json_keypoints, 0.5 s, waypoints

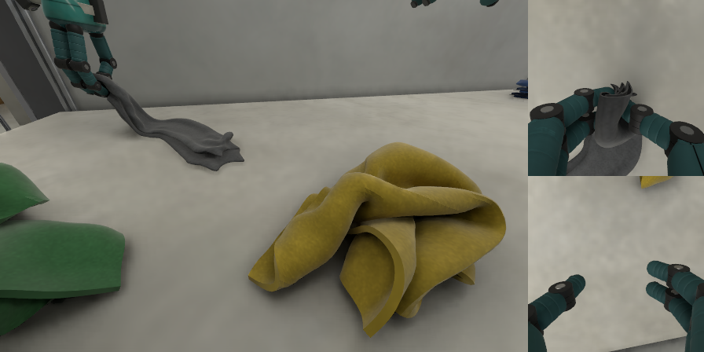R 489 -232 1002, 9 1 -100, 1 100 1, 60, tips 0 -39 145, 12 38 147, -12 38 146. L 583 316 885, 1 15 -99, 100 1 1, 1, tips 0 9 142, 12 -9 144, -12 -9 144. Base. Head 0 32. Camera 186 0 933, 85 0 -53, 0 -100 0
{"right": {"points": [478.2, -232.9, 1121.2, 488.6, -271.5, 1001.2, 489.5, -191.6, 1002.2], "thumb": [0.0, -39.1, 145.3], "index": [11.5, 38.0, 146.6], "middle": [-11.5, 37.8, 146.4]}, "left": {"points": [581.6, 297.9, 1003.9, 593.3, 315.9, 885.4, 572.8, 315.6, 885.1], "thumb": [0.0, 8.6, 142.2], "index": [11.5, -9.2, 144.4], "middle": [-11.5, -8.7, 144.2]}, "base": [0.0, 0.0, 0.000], "head": [-0.001, 0.560]}

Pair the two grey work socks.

{"right": {"points": [478.3, -233.1, 1121.3, 488.7, -271.7, 1001.3, 489.6, -191.7, 1002.3], "thumb": [0.0, -39.6, 145.3], "index": [11.5, 38.3, 146.6], "middle": [-11.5, 38.4, 146.4]}, "left": {"points": [556.1, 177.8, 1071.6, 582.7, 215.8, 960.4, 563.7, 222.2, 959.9], "thumb": [0.0, -14.3, 128.2], "index": [11.5, 9.3, 135.3], "middle": [-11.5, 9.7, 135.0]}, "base": [-0.1, 0.0, 0.000]}
